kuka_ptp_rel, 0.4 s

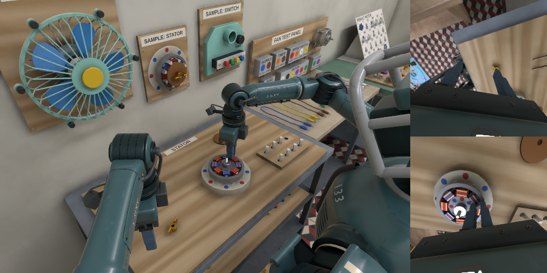R joints 101 19 -92 86 -79 93 -136, 479 -40 87, 0 0 -100, 39 -92 0, 10. L joints 143 68 -123 114 -67 98 102, 371 329 158, 0 0 -100, 87 -50 0, 70. Torso joints 294. Base. Camera 39 463 642, 60 -54 -59, -67 -74 -1

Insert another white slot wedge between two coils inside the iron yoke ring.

R: PTP_REL {A1 -0.02, A2 0.01, A3 0.01, A4 0.10, A5 -0.03, A6 -0.09, A7 0.06}
R: GRIP(23.3)
L: PTP_REL {A1 0.02, A2 0.05, A3 0.00, A4 0.03, A5 -0.01, A6 0.01, A7 -0.01}
